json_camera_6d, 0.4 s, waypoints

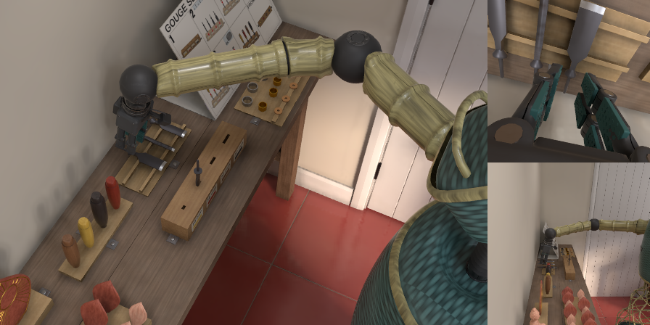R -277 -57 1778, -21 49 84, -44 72 -53, 30. Base. Camera 1497, 3 -58 -81
{"arm": {"position": [-0.277, -0.057, 1.778], "rotation": [0.871, 0.486, -0.064, -0.442, 0.721, -0.534], "gripper": 0.030}, "base": [0.000, 0.000, 0.000]}

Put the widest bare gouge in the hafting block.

{"arm": {"position": [-0.308, -0.050, 1.811], "rotation": [0.877, 0.479, -0.049, -0.428, 0.728, -0.536], "gripper": 0.030}, "base": [0.000, 0.000, 0.000]}
